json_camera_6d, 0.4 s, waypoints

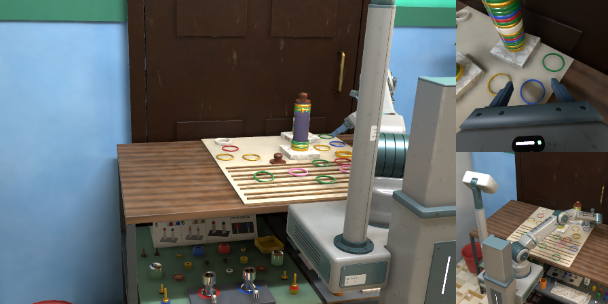R 450 -82 2026, -59 52 61, 58 -24 78, 80. Base. Camera 599, 3 -95 -31
{"arm": {"position": [0.450, -0.082, 2.026], "rotation": [-0.554, -0.817, 0.159, 0.582, -0.244, 0.775], "gripper": 0.080}, "base": [0.000, 0.000, 0.000]}

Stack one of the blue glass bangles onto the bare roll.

{"arm": {"position": [0.448, -0.043, 2.038], "rotation": [-0.555, -0.817, 0.159, 0.582, -0.245, 0.776], "gripper": 0.080}, "base": [0.000, 0.000, 0.000]}
